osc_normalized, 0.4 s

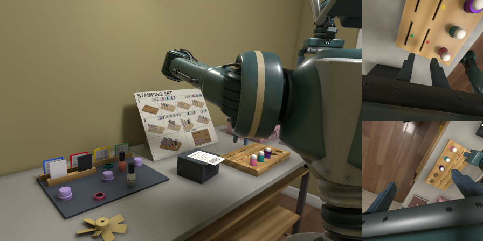R 411 -69 379, 0 0 -100, 0 100 0, 110. L 468 153 113, 1 -1 -100, -51 -86 0, 32. Base. Camera -482 317 414, 97 8 -24, 9 -99 5

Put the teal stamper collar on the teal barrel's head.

[0.000, 0.000, 0.000, 0.000, 0.000, 0.000, -1.00, -0.290, 0.679, 0.046, 0.002, -0.005, 0.400, 0.14, 0.000, 0.000, 0.000]
